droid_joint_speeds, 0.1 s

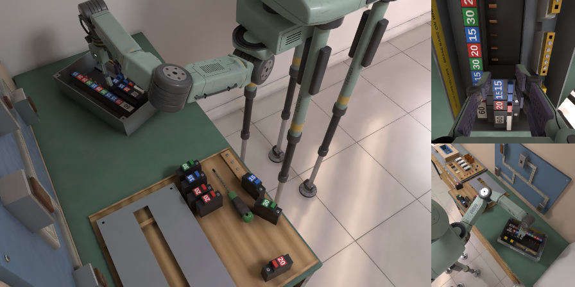R joints -21 111 80 106 67 93 -17, 600 -272 102, 0 0 -100, -94 -33 0, 39. Torso joints 560. Base. Camera 792 680 923, -32 -51 -80, -84 54 -1

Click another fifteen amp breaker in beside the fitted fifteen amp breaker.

[0.01, -0.07, 0.10, 0.06, 0.08, -0.08, -0.02, 0.75, -0.001, 0.000, 0.000, 0.00]
